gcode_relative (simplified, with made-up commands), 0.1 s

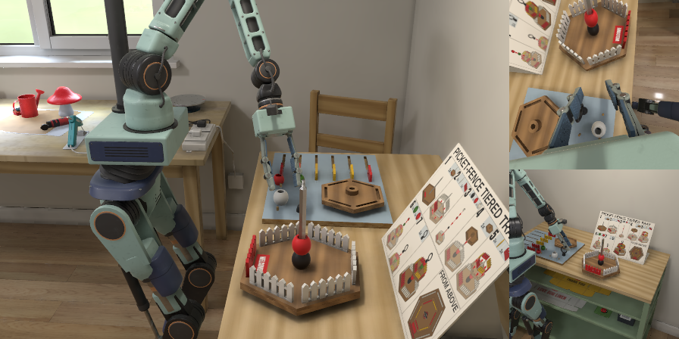R 404 -144 134, 20 -49 -85, -94 -35 -1, 53. Base. Camera 446 -1336 701, -9 91 -41, 100 9 -2

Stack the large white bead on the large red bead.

G91 G1 X-4.1 Y21.9 Z-4.3 A0.1 B-0.1 C0.8 S53.5
